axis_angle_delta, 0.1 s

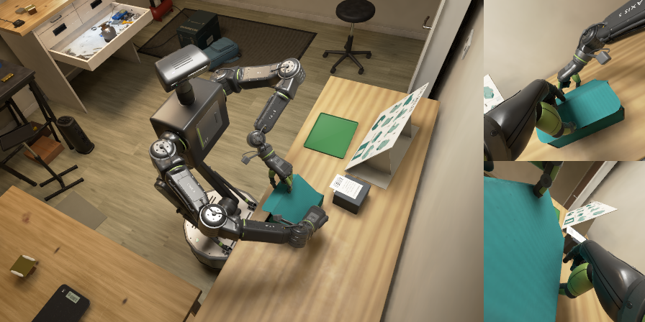R 597 -88 919, 3 30 -95, 15 94 30, 30, tips 15 16 125, 15 77 126, 6 43 74, -10 41 66, -21 39 60. L 448 -65 1018, 19 -23 -95, -98 8 -21, 32, tips 15 -14 125, 15 -79 125, 6 -44 74, -10 -40 66, -21 -39 60. Base. Camera 751 -705 2138, -36 49 -79, 87 47 -11

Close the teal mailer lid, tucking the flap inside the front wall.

right position: -0.1 0.0 0.0; rotation: 0.25 0.70 0.67 0.3; gripper: 3.0; thumb: 0.0 0.0 0.0; index: 0.0 -0.1 0.0; middle: 0.0 0.0 0.0; ring: 0.0 0.0 -0.1; little: 0.0 0.0 0.0
left position: 0.3 0.1 -0.7; rotation: -0.09 -1.00 -0.04 8.2; gripper: 3.2; thumb: 0.0 0.0 0.0; index: 0.0 0.0 0.0; middle: 0.0 0.0 0.0; ring: 0.0 0.0 0.0; little: 0.0 0.0 0.0
base: 0.0 0.0 0.0
